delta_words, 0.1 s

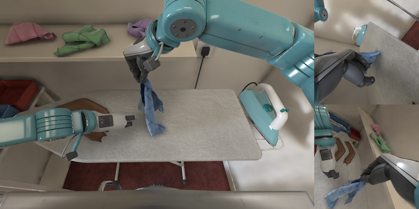R -48 289 302, 0 100 0, -78 0 62, 0, tips 15 40 125, 21 49 125, 5 49 127. L -133 464 247, 0 88 48, -99 8 -14, 31, tips 15 -24 124, 21 -70 126, 4 -70 125. Base. Head 0 54. Camera 1456, 0 81 58, 100 0 0

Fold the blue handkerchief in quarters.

R right 0t504534483i498481490m500487492 L open 1t500500500i500499500m500500500
